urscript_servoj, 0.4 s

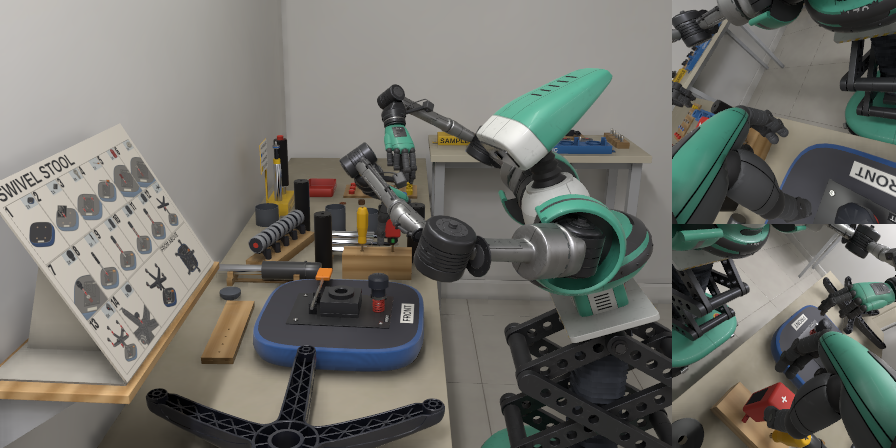R joints 131 74 -82 96 137 -107 -65, 438 -303 280, 0 -2 -100, -26 97 -2, 41, tips 15 19 125, 24 74 125, 6 75 126, -10 40 66, -22 39 60. L joints 119 33 -78 93 133 -88 -64, 460 14 227, 2 -4 -100, 64 77 -2, 76, tips 15 -1 125, 24 -92 125, 6 -92 125, -9 -40 66, -21 -39 59. Torso joints 95. Base. Camera 427 1559 777, 10 -94 -32, -99 -10 -2
servoj([2.2797, 1.2885, -1.4266, 1.6754, 2.3863, -1.8626, -1.1429]) # right
rq_move(147) # right
set_thumb([0.015, 0.019, 0.125]) # right
set_index([0.024, 0.074, 0.125]) # right
set_middle([0.006, 0.075, 0.126]) # right
set_ring([-0.010, 0.040, 0.066]) # right
set_little([-0.022, 0.039, 0.060]) # right
servoj([2.0687, 0.5693, -1.3595, 1.6199, 2.3132, -1.5373, -1.1179]) # left
rq_move(53) # left
set_thumb([0.015, -0.001, 0.125]) # left
set_index([0.024, -0.092, 0.125]) # left
set_middle([0.006, -0.092, 0.125]) # left
set_ring([-0.009, -0.040, 0.066]) # left
set_little([-0.021, -0.039, 0.059]) # left
set_torso([0.095])
set_base([0.000, 0.000, 0.0000])

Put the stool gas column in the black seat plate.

servoj([2.2790, 1.2882, -1.4270, 1.6734, 2.3862, -1.8631, -1.1444]) # right
rq_move(148) # right
set_little([-0.021, 0.039, 0.060]) # right
servoj([2.0687, 0.5672, -1.3600, 1.6173, 2.3129, -1.5381, -1.1190]) # left
set_index([0.024, -0.093, 0.125]) # left
set_middle([0.006, -0.093, 0.125]) # left
set_little([-0.022, -0.039, 0.059]) # left
set_base([0.039, -0.047, 0.0001])
